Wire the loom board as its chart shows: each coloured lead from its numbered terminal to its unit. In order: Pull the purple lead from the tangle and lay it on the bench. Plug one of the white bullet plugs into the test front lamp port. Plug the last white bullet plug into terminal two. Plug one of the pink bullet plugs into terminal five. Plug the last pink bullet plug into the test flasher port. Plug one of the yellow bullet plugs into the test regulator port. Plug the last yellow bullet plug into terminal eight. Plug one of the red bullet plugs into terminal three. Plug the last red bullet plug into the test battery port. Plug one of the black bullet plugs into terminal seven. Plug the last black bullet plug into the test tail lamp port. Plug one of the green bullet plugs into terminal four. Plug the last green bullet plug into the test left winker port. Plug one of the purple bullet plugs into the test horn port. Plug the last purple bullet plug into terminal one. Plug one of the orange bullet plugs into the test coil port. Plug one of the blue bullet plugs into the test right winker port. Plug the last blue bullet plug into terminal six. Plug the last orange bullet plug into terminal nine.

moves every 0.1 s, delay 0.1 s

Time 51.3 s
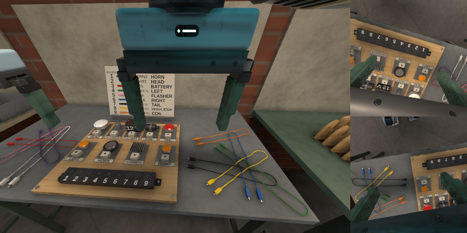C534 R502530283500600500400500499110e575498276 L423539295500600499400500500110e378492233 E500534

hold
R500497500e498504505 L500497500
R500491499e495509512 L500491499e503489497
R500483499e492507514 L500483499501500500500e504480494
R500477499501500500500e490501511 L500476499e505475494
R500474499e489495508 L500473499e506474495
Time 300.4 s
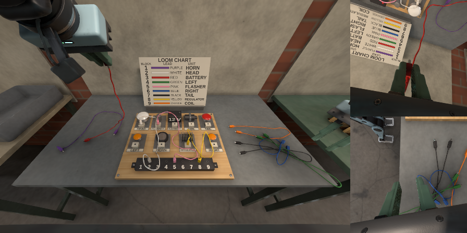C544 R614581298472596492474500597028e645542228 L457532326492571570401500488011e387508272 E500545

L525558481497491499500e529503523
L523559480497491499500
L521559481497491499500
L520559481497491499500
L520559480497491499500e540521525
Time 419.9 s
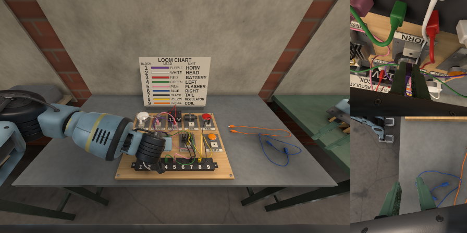C544 R614581299472596492473500596028e645543229 L483618325501579562400500501011e410548296 E500545

L499510499502500500500
L500509500
L500508501
L499509500
L499511500
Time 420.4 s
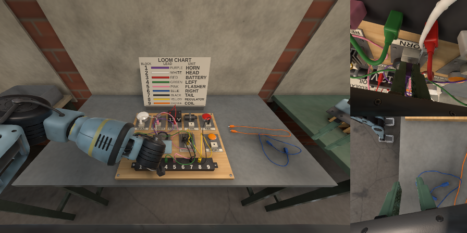C544 R614581299472596492473500596028e645543229 L483622325501577564400500501011e411551296 E500545

L499512500
L499511500
hold
L499504500
L499501500
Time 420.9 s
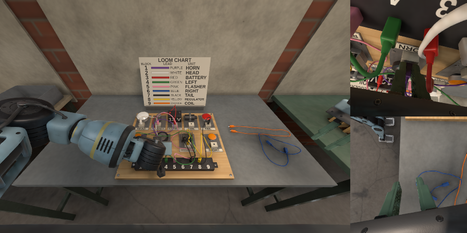C544 R614581299472596492473500596028e645543229 L483624325501576565400500501011e411553296 E500545

Le501496500
hold
hold
hold
L499503500
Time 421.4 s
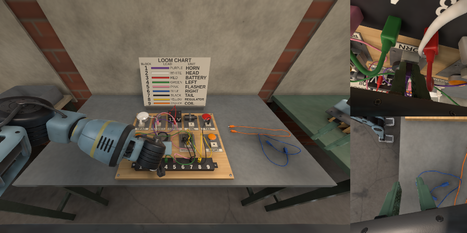C544 R614582299472595492473500596028e645543229 L483624325501577564400500501011e411552296 E500545

L499506500
L499508500
L499510500
L499511500
L499510500
L499506500
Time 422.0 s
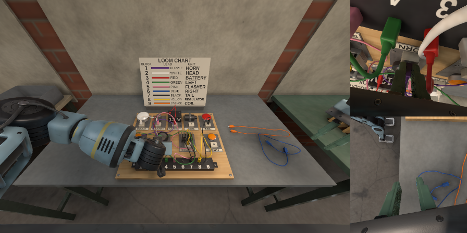C544 R614582299472596492473500596028e645543229 L483625326501576565400500501011e411553297 E500545

L499502500
L499501500
hold
hold
hold
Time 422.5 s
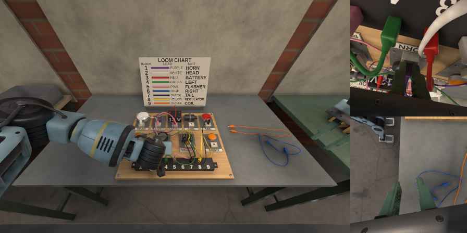C544 R614581299472596492473500596028e645543229 L483624325501577564400500501011e411553296 E500545

L499501500500499500510
hold
hold
hold
L501498499
L501490494
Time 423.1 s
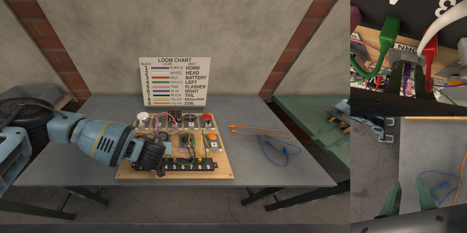C544 R614581299472596492473500596028e645543229 L483625325500577564400500501021e411553296 E500545

L500479489499501500500e497485500
L498468487497504500500e490475498
L496462488493507501507e482470494
L491462493487513502500e471466487
L485467499483518502500e464466481
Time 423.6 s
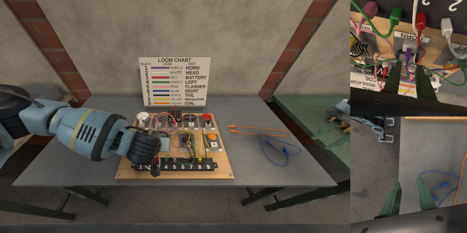C544 R614581299471595492473500596028e645543229 L482610320504582558400499508028e407544295 E500545

L479480502481520503500
L474491503481521505500
L471499503481521507500
L470502503482521508500
L469503503482521510500
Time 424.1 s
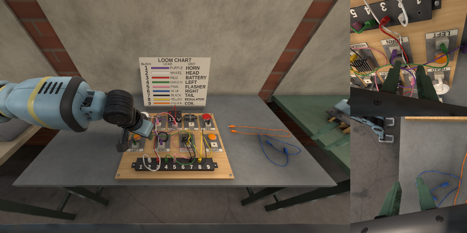C544 R614582299472595492473500596028e645543229 L469603321511597523410499544028e391533286 E500545

L468503503483521511500
L467503504484521513500
L466502504485521514500
L466502504486522516500
L465502505487522517500e516495509
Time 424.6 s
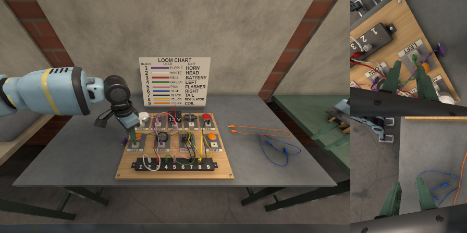C544 R614582299472596492473500596028e645543229 L451604323491599492434500575028e391533286 E500545

L465501506489521518500
L465500507491521518500
L465499508492521519500
L464500509493521520500
L466503509495521520500e511497505
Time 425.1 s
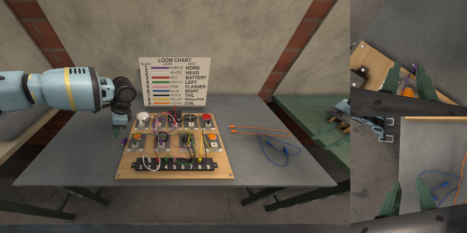C544 R614581299472596492473500596028e645543229 L432604326454588484467500595028e398532290 E500545

L468506509497521520500e511498505
L472511509498520520500e510502505
L476516508499518518500e511505506
L483517506500514514500e509506505
L490511505501509509500e505506503
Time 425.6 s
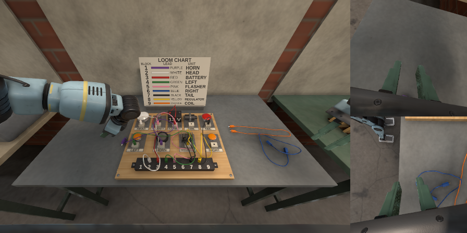C544 R614581299472596492473500596028e645543229 L417609331425566502502500600028e404532292 E500545

L496506502500505504500
hold
hold
L503501500500499495494
L507502500500498490500
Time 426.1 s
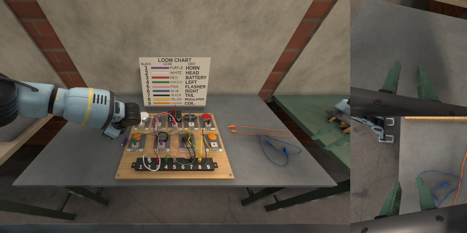C544 R614581299472596492473500596028e645543229 L416612332422562507509500600027e405534293 E500545

L512502499499497484500
L516502499499496478500
L517502500499495475500
L519503500500495473500
L520503499500496473500e475503485
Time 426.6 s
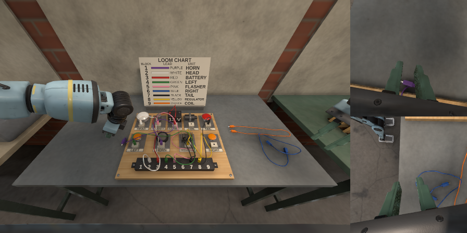C544 R614581299471595492473500596028e645543229 L423613332449586501502500600022e396534289 E500545

L520503499501496473500e477503485
L520504500501495473500e476509484
L520507501501495473500e477514484
L518508501502495475500
L517507502503496477500
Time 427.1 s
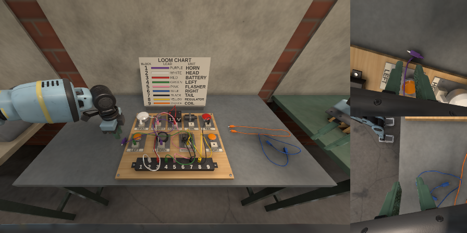C544 R614582299471595492473500596028e645543229 L434616332496600499493500600022e384538281 E500545

L513507500502497482500
L509504500501498488500
L505502500501499494500
hold
hold
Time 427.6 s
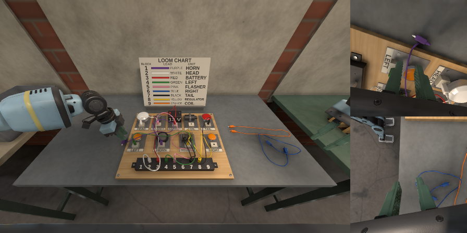C544 R614582299472595492473500596028e645543229 L440618332520598503489500599022e377544276 E500545

hold
L501507500499500500494
L502514501
L502518501500500500500
L502516501
L501514500
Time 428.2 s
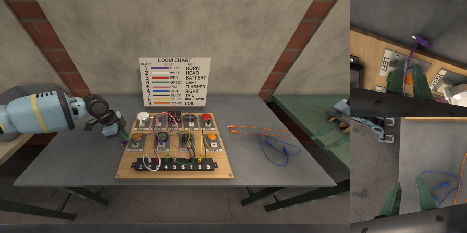C544 R614582299472596492473500596028e645543229 L440623332520598502489500599016e378546277 E500545

L500511500
L500510500
L500509500
L500506500
hold
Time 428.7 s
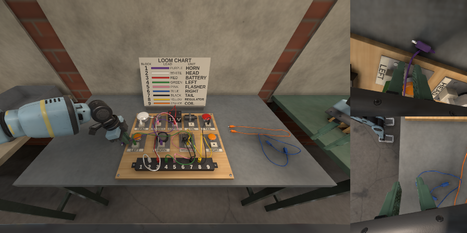C544 R614582299472596492473500596028e645543229 L440629332520598502489500599016e379549278 E500545

hold
L500500500500500500484
hold
hold
hold
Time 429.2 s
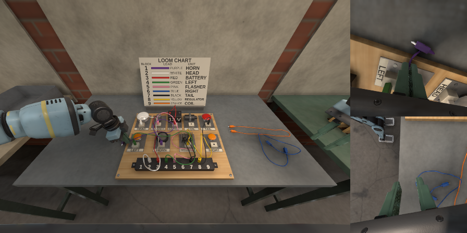C544 R614582299472596492473500596028e645543229 L440630332520598502489500599002e379550278 E500545

hold
hold
L494496499500502500500e497495498
L486493497500505500500
L480495496500508500500
L477500496500509500500
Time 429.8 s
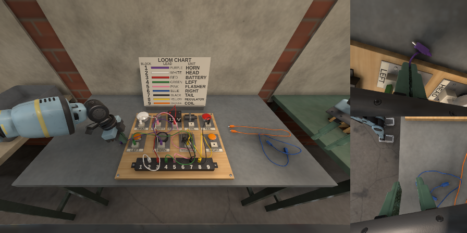C544 R614581299472595492473500596028e645543229 L437628331520598501494500600002e378548276 E500545

L480505497500507500500
L486508497500505500520
L493506498
hold
hold
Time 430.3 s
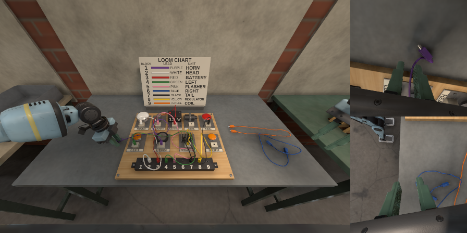C544 R614581299472596492473500596028e645543229 L429630330520598499504500600022e374549272 E500545

L500499500
L500493500
L500487500
L501479500
L501474500e498487498
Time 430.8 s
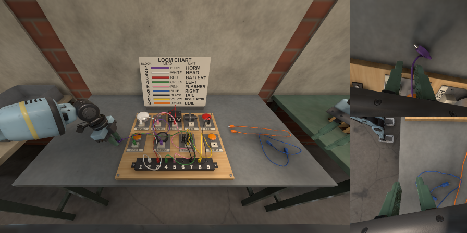C544 R614581299472596492473500596028e645543229 L429626330520598499504500600022e373548272 E500545

L500477500
L500485500
L500492500
hold
L500500500
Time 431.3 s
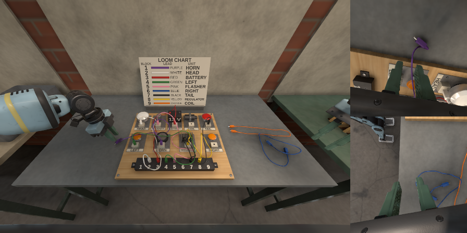C544 R614581299472596492473500596028e645543229 L429617330520598499504500600022e372544270 E500545

hold
L500499500
L500492501500498501500
L500482502500495503506
L499473504499490507500
L499469507499485510500
L499476511498481512500e516481515
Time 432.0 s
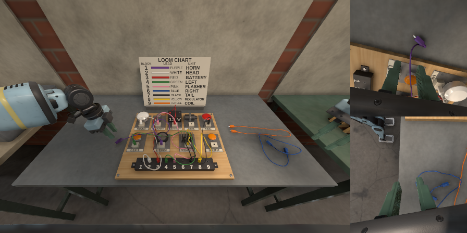C544 R614581299472596492473500596028e645543229 L429610331515599500496500600028e373540271 E500545

L499487513497479514500e522483520
L499496513495478514500e527488524
L499501513494477514500
L499502512493477513500
L499502512492477513500
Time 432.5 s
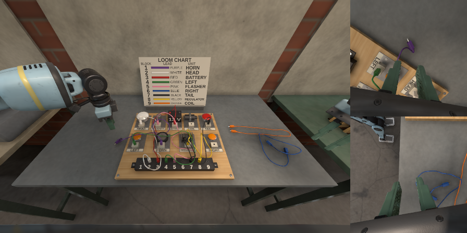C544 R614581299472596492473500596028e645543229 L428603337490599495458500591028e385533281 E500545

L500503511491477512500
L500506511490478511500
L500515510489478511500
L501525509489479510500
L501535506491483507500e542531516
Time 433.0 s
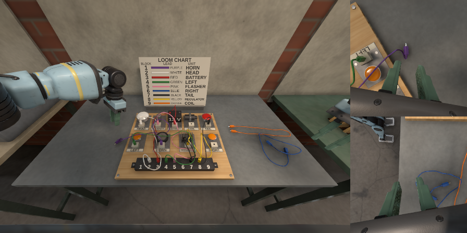C544 R614581299472596492473500596028e645543229 L428606343476592471424500565028e405538294 E500545

L501539504493487505500
L500533502496492503500
L499525500497495502500
L499512501
hold
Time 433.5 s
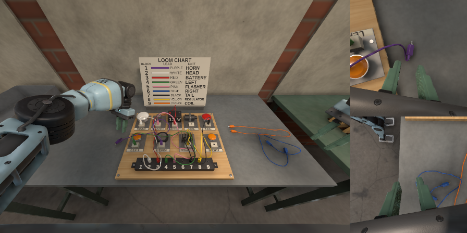C544 R614582299472596492473500596028e645543229 L429624345476586454412500547028e423554299 E500545

hold
hold
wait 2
L499500501
hold
hold
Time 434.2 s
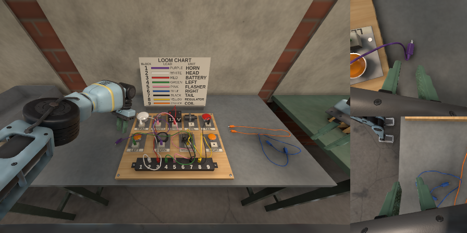C544 R614582299472596492473500596028e645543229 L429625346476586454411500546028e424556299 E500545

hold
L496503492499500500495
L492506484498500501500
L488509479497499502500
L488512478497499502500
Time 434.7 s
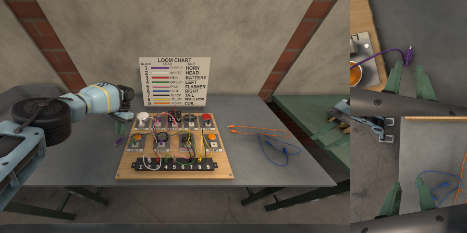C544 R614582299471595492473500596028e645543229 L426626342475585453411500546023e419555298 E500545

L491516483497500501500
L496517491
L499512497
L500506499
hold
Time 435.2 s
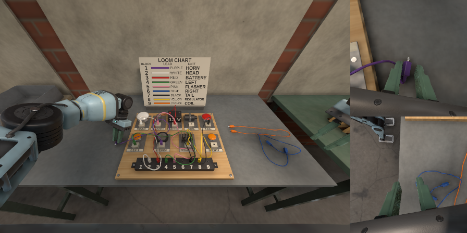C544 R614582299472595492473500596028e645543229 L423634335474583450411500546023e413557296 E500545

L500501500
L500500500500500500477
hold
hold
hold
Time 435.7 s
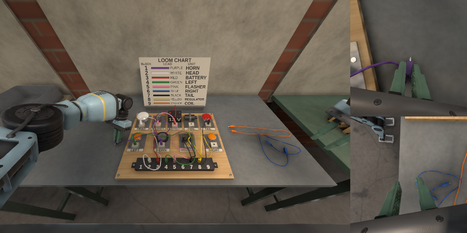C544 R614582299472596492473500596028e645543229 L423634335474583450411500546011e413558296 E500545

hold
hold
L501492500502501499500e493488500
L502481500504503498500
L503466499507506496500
L505454498510508494500
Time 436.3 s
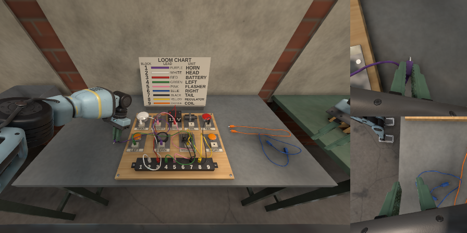C544 R614581299472595492473500596028e645543229 L423628335474585454413500549011e410553296 E500545

L508446497513510491500e462457481
L511445494514513489500e463460477
L515450491516515487500e463467473
L518459489516515486500
L520470488515515484500
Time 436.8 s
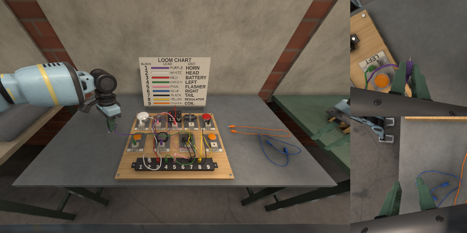C544 R614582299471595492473500596028e645543229 L429602332484597484426500568011e390533285 E500545

L521477487515516483500
L522485484514516482500
L523489483513516482500
L524492482512516481500
L524492482511516480500
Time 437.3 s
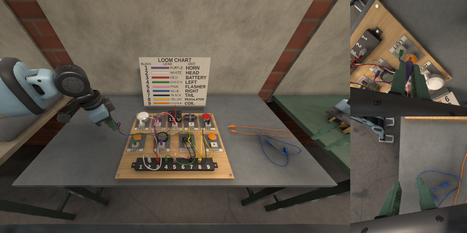C544 R614581299471595492473500596028e645543229 L441592324516598510449500586011e374532270 E500545

L524493481509516479500
L524493480508516479500e483511476
L524495479507516478500
L523498479506516478500
L522509480504516478500
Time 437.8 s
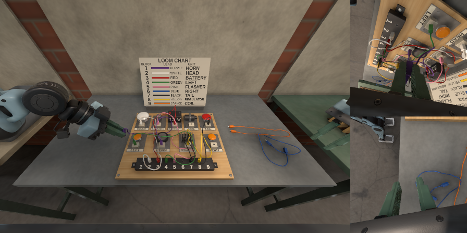C544 R614582299471595492473500596028e645543229 L454589313555582513477500597011e364539258 E500545

L520520482503516479500
L514538487502512483500
L508551492501508489500
L503551496500505494500
L501544498500503496500e505518506
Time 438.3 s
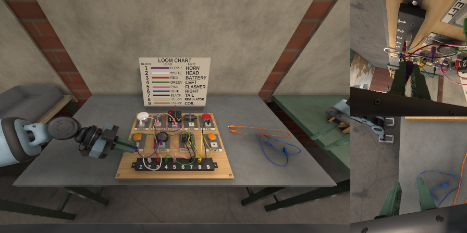C544 R614582299472596492473500596028e645543229 L462606305579561500499500600011e362552254 E500545

L500533499
L500524499
L500513499
hold
hold
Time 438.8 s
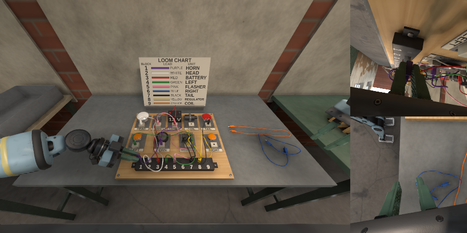C544 R614582299472596492473500596028e645543229 L462619305581559499501500600011e364559256 E500545

hold
hold
L501504499500500502500
L502507498500500503500
L502509498
L501510499
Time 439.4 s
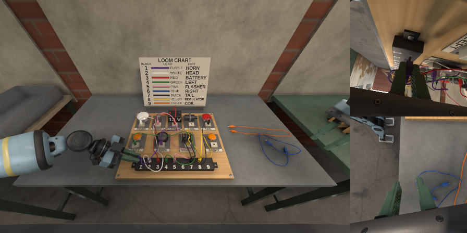C544 R614582299472596492473500596028e645543229 L463621304579561499501500600011e364559257 E500545

L500511499
L499514499500500501500
hold
hold
L498507500
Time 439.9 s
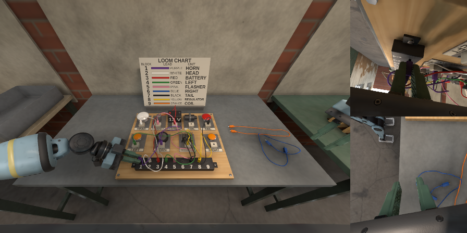C544 R614582299471595492473500596028e645543229 L463623305581559500501499600011e365561257 E500545

L498505500
L498504500
hold
hold
L499502500500500501500
L499501501500500500500
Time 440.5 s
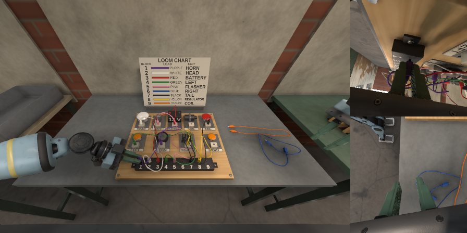C544 R614582299472595492473500596028e645543229 L463623304580560499501500600011e365561257 E500545

hold
L499500501
hold
hold
L500499500500500503500
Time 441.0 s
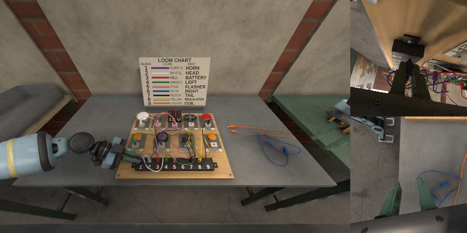C544 R614582299472596492473500596028e645543229 L463623304580560499501500600011e365561257 E500545

L501499500500500506500
L502498501500500508500e503487510
L502499501500500508500
L501502501500500506500
L501506500
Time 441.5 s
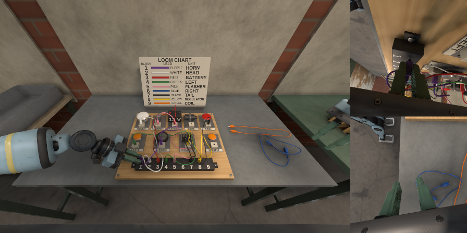C544 R614581299472596492473500596028e645543229 L464622304572570499501500600011e366556261 E500545

L501510500
L500512500
L500512500
L501507500
L501503500
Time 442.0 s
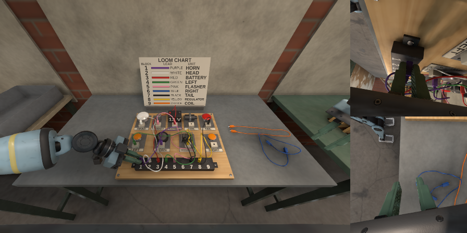C544 R614581299472596492473500596028e645543229 L464624304572570499501500600011e367557262 E500545

L501499500
hold
hold
hold
hold
L500499500500500500510
